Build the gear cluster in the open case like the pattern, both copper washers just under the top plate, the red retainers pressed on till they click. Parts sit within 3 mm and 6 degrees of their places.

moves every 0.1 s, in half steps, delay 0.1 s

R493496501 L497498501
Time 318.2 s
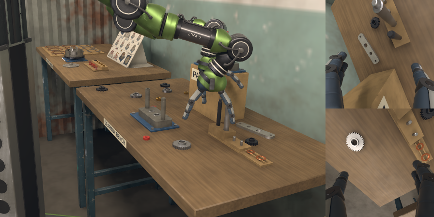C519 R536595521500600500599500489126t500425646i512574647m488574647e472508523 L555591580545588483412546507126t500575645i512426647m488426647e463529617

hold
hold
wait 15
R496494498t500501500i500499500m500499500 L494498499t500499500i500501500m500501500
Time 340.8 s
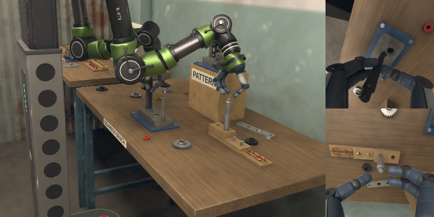C519 R558587554500600500440500580028t500477630i512522630m488522630e469564553 L488600603487598484564521574003t500509628i512488630m488489630e414565644

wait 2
R497510501 L503500499503500499500
R497524501 L508502497
R496538500 L509504495
R496546500 L505504498
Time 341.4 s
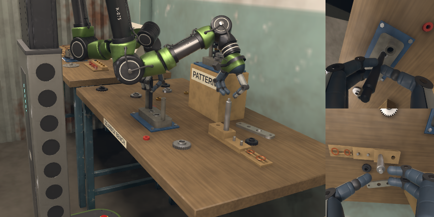C519 R558589554500600500440500580028t500477630i512522630m488522630e468565553 L489600603487598485564520574003t500509628i512488630m488489630e415565643

R496550500 L500504500501500498500
R496552500 L497506501
R497552501 L497508501
R497552501 L497512501
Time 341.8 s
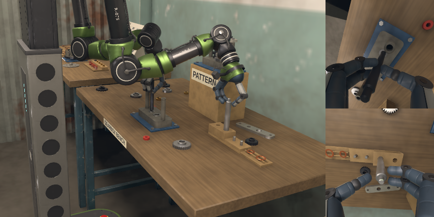C519 R558596554500600500440500580028t500477630i512522630m488522630e466565553 L489601602487598486564519574003t500509628i512488630m488489630e415565643

R497550501 L498520499
R497548501 L497528501
R497540501 L497534501
R497530501 L497536501
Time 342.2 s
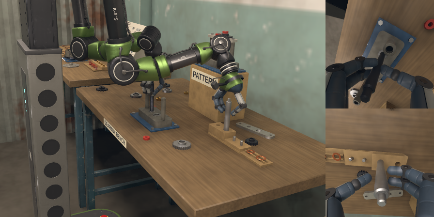C519 R558605554500600500440500580028t500477630i512522630m488522630e464565552 L489604602487598486564519574003t500509628i512488630m488489630e414565643

R497516501 L497526501
hold
L497504501
hold
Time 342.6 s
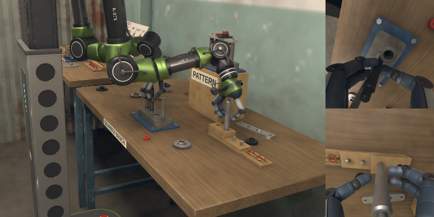C519 R558609554500600500440500580028t500477630i512522630m488522630e463565552 L489609602488598486564519574003t500509628i512488630m488489630e414565644

hold
hold
Rt500505500i500495500m500495500 Lt500494496i500506497m500506497
L497496501t500501498i500501498m500500498
Rt500505500i500495500m500495500 Lt500509501i500495500m500494500
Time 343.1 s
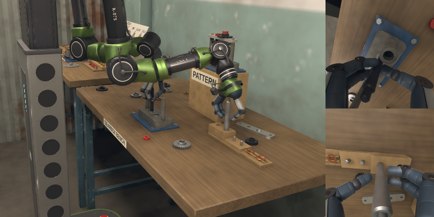C519 R558609554500600500440500580022t500480630i512519630m488519630e463565552 L489609602488598486564519574003t500509628i512488630m488489630e414565644

Rt500505500i500495500m500495500 L497494501t500511501i500493500m500492500
Rt500505500i500495500m500495500 L497484501t500511502i500492500m500491501
Rt500505500i500495500m500495500 L497470501t500506501i500495500m500495500
Rt500501500i500495500m500498500 L498442499t500502500i500498500m500498500
